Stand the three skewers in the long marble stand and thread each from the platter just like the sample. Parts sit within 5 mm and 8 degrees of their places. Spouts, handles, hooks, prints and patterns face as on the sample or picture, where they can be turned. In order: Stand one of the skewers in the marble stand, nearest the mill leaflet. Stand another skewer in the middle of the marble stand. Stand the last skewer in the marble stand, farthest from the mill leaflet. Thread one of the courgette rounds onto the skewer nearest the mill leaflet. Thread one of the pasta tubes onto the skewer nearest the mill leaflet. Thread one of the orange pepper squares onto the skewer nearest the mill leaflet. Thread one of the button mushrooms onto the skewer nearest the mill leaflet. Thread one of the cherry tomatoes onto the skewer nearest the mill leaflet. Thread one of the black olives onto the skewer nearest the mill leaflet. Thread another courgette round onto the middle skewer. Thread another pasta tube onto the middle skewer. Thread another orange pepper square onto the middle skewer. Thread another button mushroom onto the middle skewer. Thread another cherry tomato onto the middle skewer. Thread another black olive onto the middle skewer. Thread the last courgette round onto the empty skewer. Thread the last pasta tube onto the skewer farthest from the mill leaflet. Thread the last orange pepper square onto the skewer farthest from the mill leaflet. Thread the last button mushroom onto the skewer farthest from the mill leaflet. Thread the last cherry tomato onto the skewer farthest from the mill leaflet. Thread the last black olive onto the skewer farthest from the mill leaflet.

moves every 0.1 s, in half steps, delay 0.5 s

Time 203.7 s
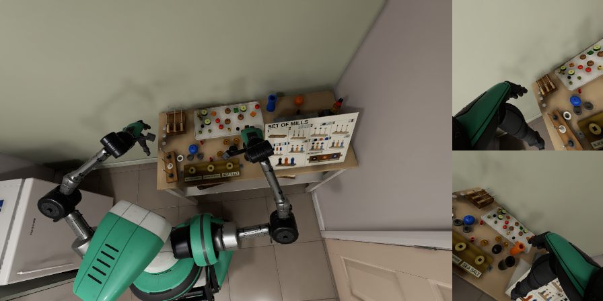C569 R504694328500600500482500598096t515488623i521606624m504606625r487607622l472604602e534706252 L402684335500600500518500402096t515512623i521394624m504394625r487393622l472396602e338672272

hold
R500494498 L500494498
R500482496e502482492 L502480496e503502514
R502466494502500500500e501464486 L502464492502500500500e505498520
R502452494e501444480 L502452492e509488516
R500448494e499432478 L500448494e515482511
R500448498e499432478 L500446500e514474505
R500452500e499438480 L500454502e512472501
R500458502e499444484 L500460502e510472500
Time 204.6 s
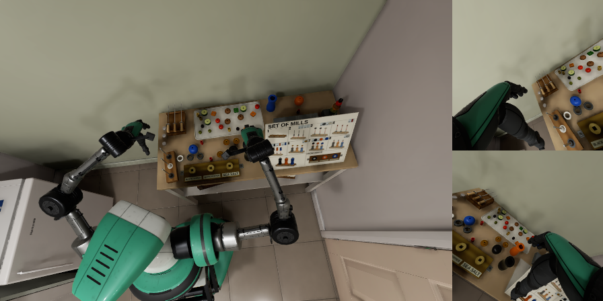C569 R504691328500600500482500598096t515488623i521606624m504606625r487607622l472604602e534704251 L402681335500600500517500402096t515512623i521394624m504394625r487393622l472396602e339672273

R500462502e501450486 L500464500e506474500
R498460502e501446486 L500460500e508472500
R498456500e499440484 L500456500e510470498
R500458500e499444486 L500458502e510470498
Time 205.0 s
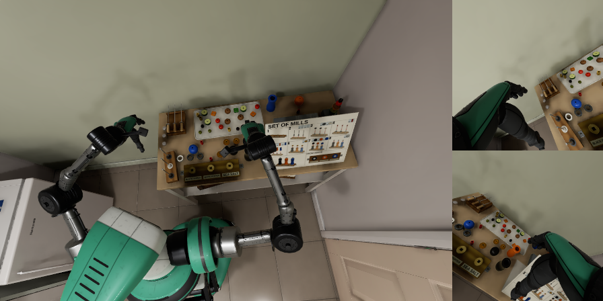C569 R504680326500600501482500598096t515488623i521606624m504606625r487607622l472604602e534690246 L402670333500600500518500402096t515512623i521394624m504394625r487393622l472396602e342667275

R500458502e499446488 L500460502e510472500
R500458504e499442488 L500458504e512474499
R500460504e500444490 L498460504e512476501
R498468502e502454492 L498470504e508482504
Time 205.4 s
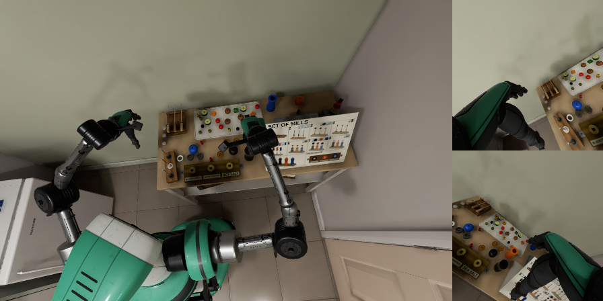C569 R504671327500600500482500598096t515488623i521606624m504606625r487607622l472604602e534678243 L402661334500600500518500402096t515512623i521394624m504394625r487393622l472396602e344661275

R498480502e502468496 L500482504e508494508
R498494504498500500500e500488500 L500494504e510508510
Re500502504
R500502502500500500500
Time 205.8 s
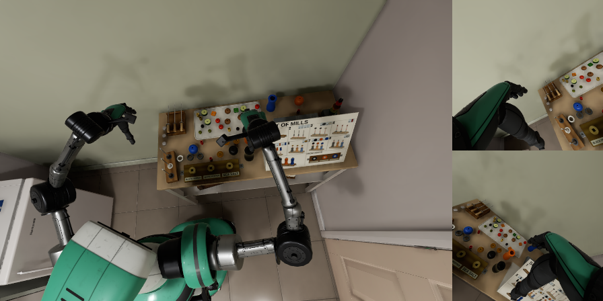C569 R504662327500600500482500598096t515488623i521606624m504606625r487607622l472604602e533665240 L402652334500600500518500402096t515512623i521394624m504394625r487393622l472396602e347655275

L500496500500500500500
hold
R498494496 L496496496500500498500
R486494495500502502500 L484492497504498494500e476498495
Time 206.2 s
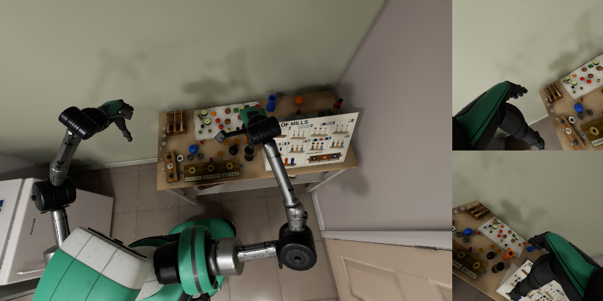C569 R504659328500600499482501598096t515488623i521606624m504606625r487607622l472604602e534658239 L402649335500600500518500402096t515512623i521394624m504394625r487393622l472396602e349653276

R469496489498506506500 L468488499507494488500e454496490
R443494481499510512500 L448482498511490479500e427498481
R419490472499514516500 L432478497513488473500e411496472
R404490466497518518500 L424478495515488471500e406506468
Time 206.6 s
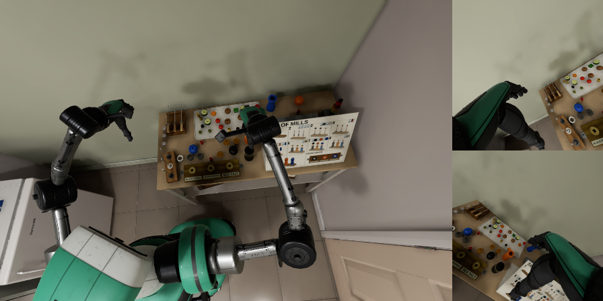C569 R504659328500600500482500598096t515488623i521606624m504606625r487607622l472604602e534659240 L402650335500600500518500402096t515512623i521394624m504394625r487393622l472396602e349654276

R402490462497518520500 L424478495517488469500e417520474
R402494462497518522500 L426478495515486469500e425528473
R402496462497518522500 L428478497515486471500
R404496462497518522500 L430480497515486471500
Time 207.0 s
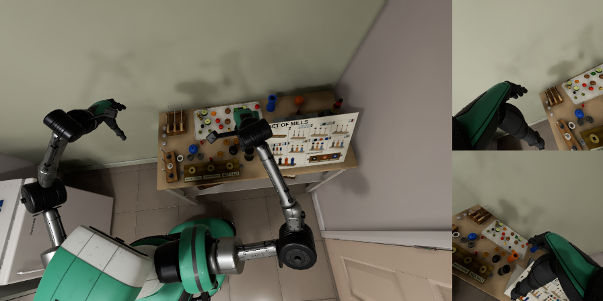C569 R495659325494600499487500599096t515488623i521606624m504606625r487607622l472604602e533658239 L394647335511599507523504403096t515512623i521394624m504394625r487393622l472396602e340653274

R404498460497520522500 L428480497517486471500
R402500456497520524500 L426478497517488471500
R404502456495518524500 L428480497515488471500
R406504456495518522500 L428480497515486471500
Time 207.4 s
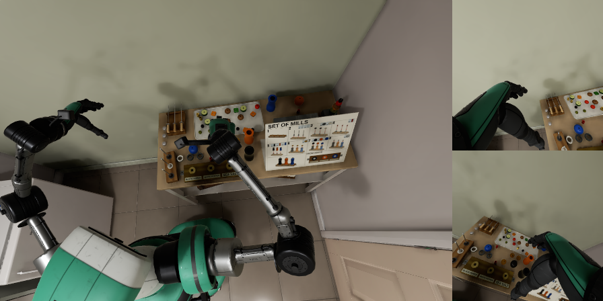C569 R473657317480598499501501600096t515488623i521606624m504606625r487607622l472604602e532653237 L379642335531593520534509406096t515512623i521394624m504394625r487393622l472396602e322657268

R408506456497520522500 L430480497515486471500
R412508456497520522500 L430480497515486471500
R420506458497516520500 L434482497515488471500
R441504469499512516500 L448486498513490477500
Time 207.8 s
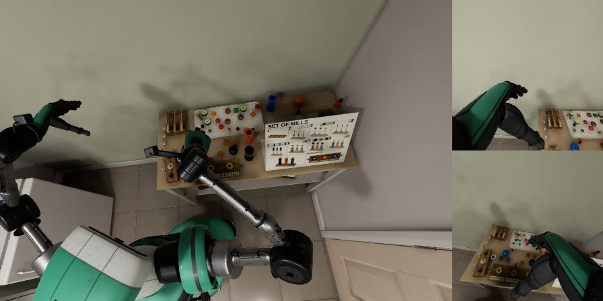C569 R452657308464593501514504599096t515488623i521606624m504606625r487607622l472604602e528645234 L364638335547581534545512411096t515512623i521394624m504394625r487393622l472396602e309664262

R465502482498508510500 L466490500507494486500
R488500493 L486494501504496494500
R498500500500500502500
L502500500500500500500
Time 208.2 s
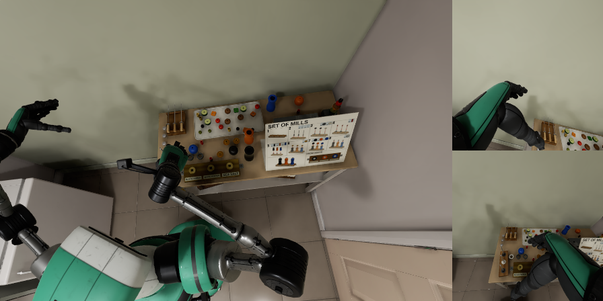C569 R432658299451587504527510596096t515488623i521606624m504606625r487607622l472604602e521636229 L349633335558565548556510418096t515512623i521394624m504394625r487393622l472396602e300671255

hold
hold
hold
R502498500
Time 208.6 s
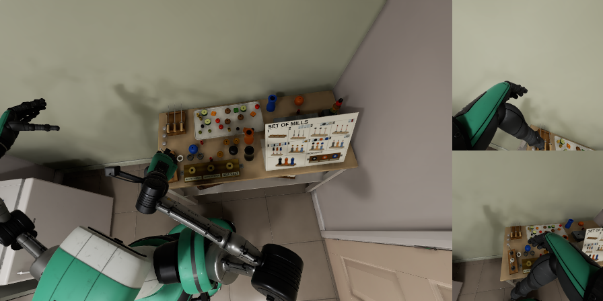C569 R425659296446584506531513594096t515488623i521606624m504606625r487607622l472604602e517631227 L343631335562557554561509421096t515512623i521394624m504394625r487393622l472396602e296675250

B501497497
B504488489
B508475477
B511463466
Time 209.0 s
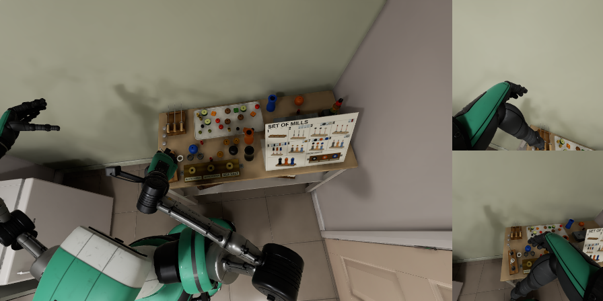C569 R425659296446584506531513594096t515488623i521606624m504606625r487607622l472604602e517631227 L343631335562557554560509421096t515512623i521394624m504394625r487393622l472396602e296675250

B514453457
B516445450
B517440446
B517438443
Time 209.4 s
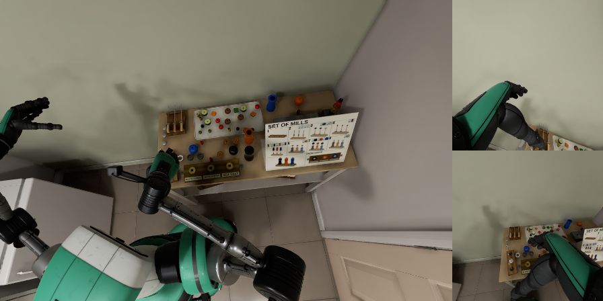C569 R428658296447584508533512594096t515488623i521606624m504606625r487607622l472604602e519632226 L347631337563556553559509420096t515512623i521394624m504394625r487393622l472396602e298675253

B517439443
B517442446
B516447451
B513455458
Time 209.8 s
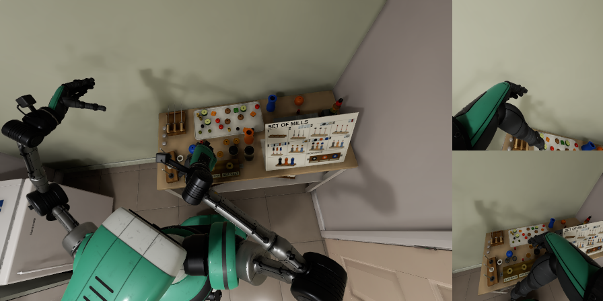C569 R466659304448584516547513587096t515488623i521606624m504606625r487607622l472604602e544632220 L392631357570557542546509411096t515512623i521394624m504394625r487393622l472396602e331675281

B510465468
B507477479
B504489489
B504495494
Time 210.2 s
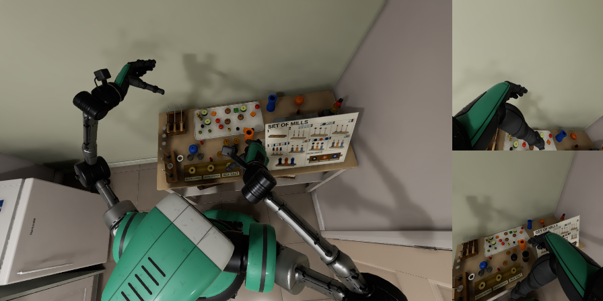C569 R505659305451584524560513579096t515488623i521606624m504606625r487607622l472604602e568632209 L440631369576557530531509405096t515512623i521394624m504394625r487393622l472396602e367675304

B509492490
B516484481
B523476472
B529469464
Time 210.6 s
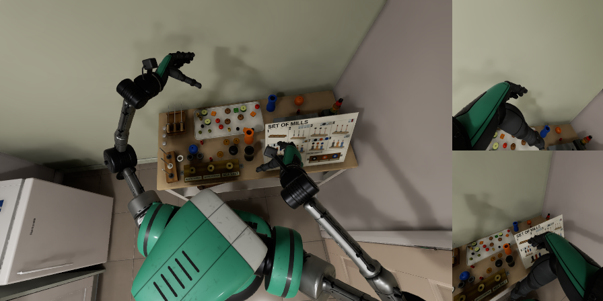C569 R522659303452584527565513574096t515488623i521606624m504606625r487607622l472604602e577632203 L462631371578557525524509403096t515512623i521394624m504394625r487393622l472396602e384675312

B534464458
B536460453
B538458451
B539457450
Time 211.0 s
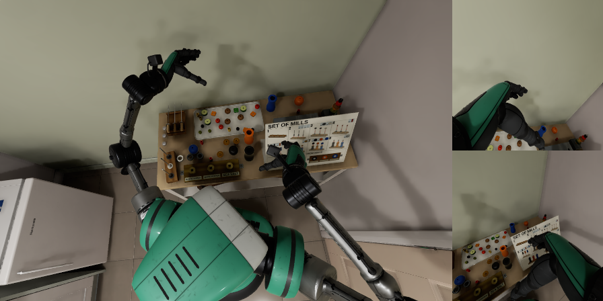C569 R526658304455584529569512572096t515488623i521606624m504606625r487607622l472604602e580631203 L469631374580556522521509403096t515512623i521394624m504394625r487393622l472396602e390675317

B539458450
B537460452
B534463456
B530468462
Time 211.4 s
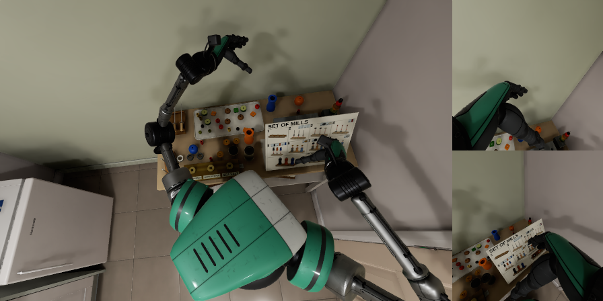C569 R557659307458584535577513562096t515488623i521606624m504606625r487607622l472604602e594632200 L509631385581557512508509401096t515512623i521394624m504394625r487393622l472396602e419675336

B525474469
B518481477
B511488485
B505495494
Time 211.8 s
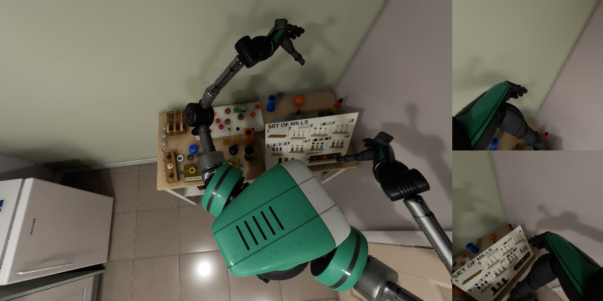C569 R593659305464584541586513549096t515488623i521606624m504606625r487607622l472604602e613632193 L558631390582557498492509401096t515512623i521394624m504394625r487393622l472396602e465675358

hold
hold
hold
hold
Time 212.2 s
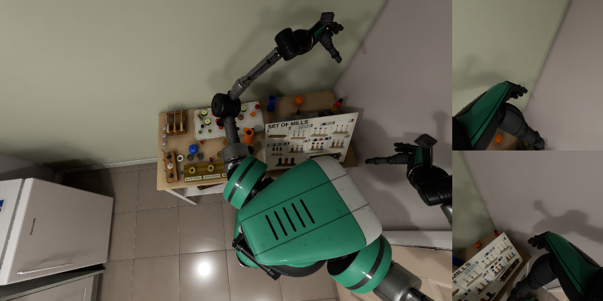C569 R608659303467584543589513543096t515488623i521606624m504606625r487607622l472604602e620632189 L579631389582557493485509402096t515512623i521394624m504394625r487393622l472396602e483675364

hold
hold
hold
hold
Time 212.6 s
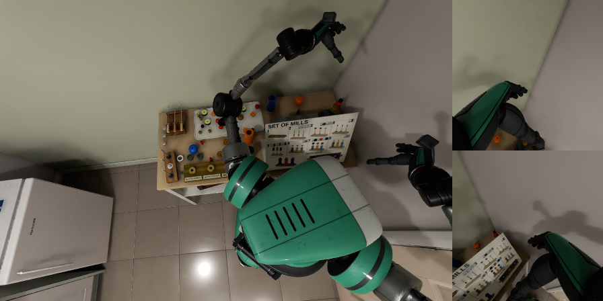C569 R607658302467584544589513543096t515488623i521606624m504606625r487607622l472604602e621632188 L579631389582557492485509402096t515512623i521394624m504394625r487393622l472396602e485675364

hold
Li499500500m500508500r500502501
Li497500500m500530494r500525500l501510505
Li495500500m501553474r501555484l504540505
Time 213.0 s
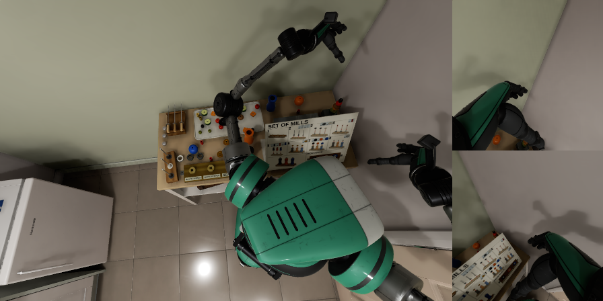C569 R608659302467584544589513543096t515488623i521606624m504606625r487607622l472604602e621632189 L580631389582557492484509402096t515512623i521394624m504394625r487393622l472396602e485675364

Li495500500m502551453r502559458l507562483
Lm502530457r502538446l506552457
Lr502513462l503524456
Ll500502475
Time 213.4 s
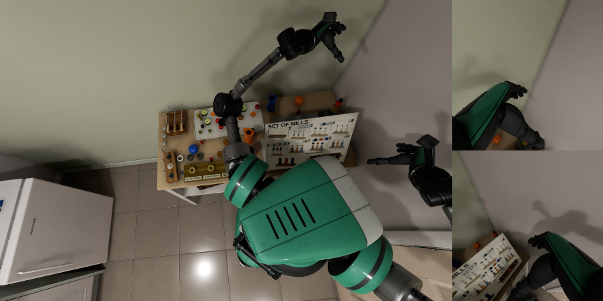C569 R608659302467584544589513543096t515488623i521606624m504606625r487607622l472604602e621632189 L579631389582557492484509402096t515512623i521394624m504399625r487395622l472396602e485675364

Lr500500496l500499491
Ll500499497
hold
Ll501500499
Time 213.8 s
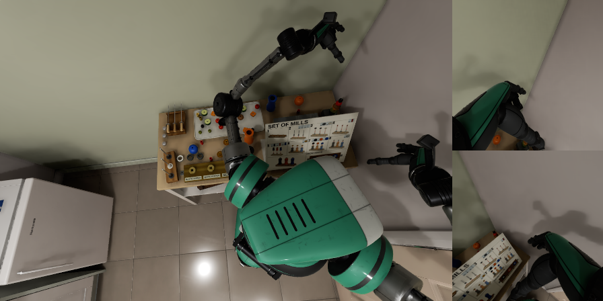C569 R608659302467584544589513543096t515488623i521606624m504606625r487607622l472604602e621632189 L579631389582557492484509402072t515512623i515395624m506456578r490460575l479462577e485675364

hold
hold
Ll500500499
hold
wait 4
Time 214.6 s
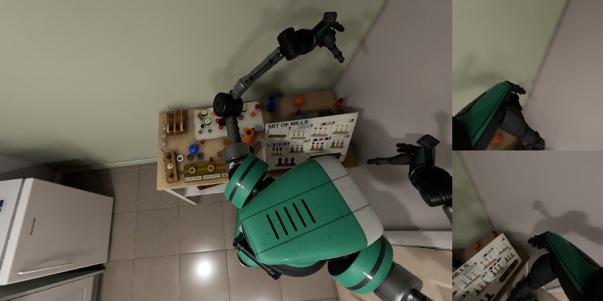C569 R608659302467584544589513543096t515488623i521606624m504606625r487607622l472604602e621632189 L579631389582557492484509402072t515512623i515395624m506457575r490460566l479461560e485675364

L488508501498498500500t500497501i500509502
L472518499496494502500t500491502i500514502
L446534500490488504500t500489501i500516501
L424548501486484505500t500489500i500512500
L410558502484482505500t500490500i500511500
L408560502484480507500t500489500i500512500
L408560502482478509500t500488500i500512500
L408560502480478511500t500489500i500505500
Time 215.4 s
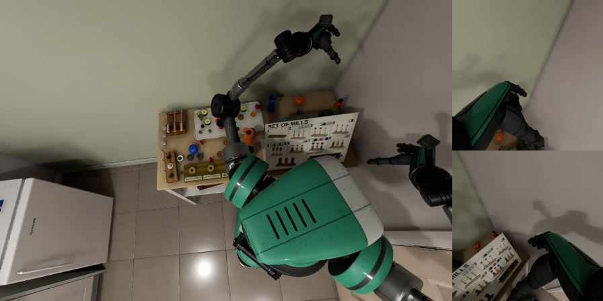C569 R608659302467584544589513543096t515488623i521606624m504606625r487607622l472604602e621632189 L575634389581558494487507401060t515507625i515406626m506457575r490460566l479461560e483676364

L406560502480476511500t500490500i500505500
L406560504482476511500t500501500i500502500
L406560504480476511500t500498500i500508499m500500498r500500499l500500499
L406558504481476513500i500501500m500500499r500499500l501500500e432472413
